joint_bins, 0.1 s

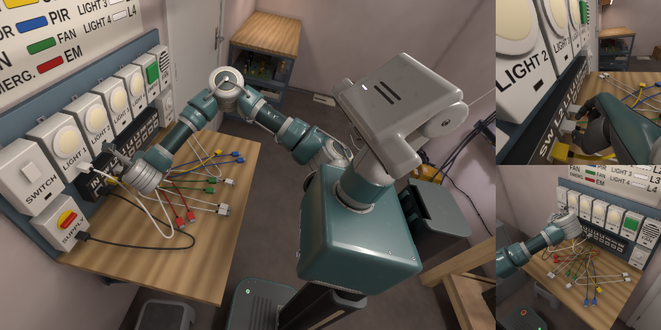R joints 105 22 -124 94 -124 91 5, 657 -140 134, 69 -2 -73, -5 -100 -1, 8, tips 12 35 122, 17 71 126, 7 45 63, -10 43 56, -22 42 51. Torso joints 701. Base. Camera 253 312 738, 3 -71 -71, -97 -19 15

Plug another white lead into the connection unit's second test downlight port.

131 131 130 136 137 141 138 32 128 126 128 128 128 128 128 128 130 128 127 129 128 128 128 128 128 128 128
